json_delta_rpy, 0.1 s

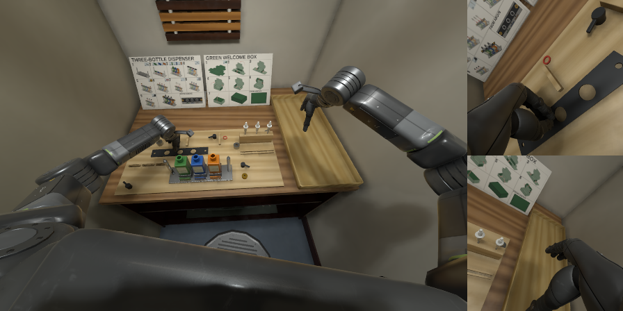R 570 -195 273, 0 0 -100, 100 -5 0, 96, tips 15 -12 123, 21 106 124, 4 106 125, -13 107 122, -28 104 102. L 507 382 44, -26 15 -95, -95 -19 23, 0, tips 15 -42 124, 24 -50 125, 6 -49 125, -10 -42 58, -22 -41 53. Base. Camera 66 11 691, 56 8 -82, 15 -99 0

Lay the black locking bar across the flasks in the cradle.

{"left": {"position": {"x": 0.8, "y": -5.8, "z": 1.9}, "rotation": {"roll": -2.6, "pitch": -4.6, "yaw": 0.6}, "ring": {"ring_x": -0.1, "ring_y": 0.2, "ring_z": 1.3}, "little": {"little_x": 0.7, "little_y": 1.0, "little_z": 1.4}}}
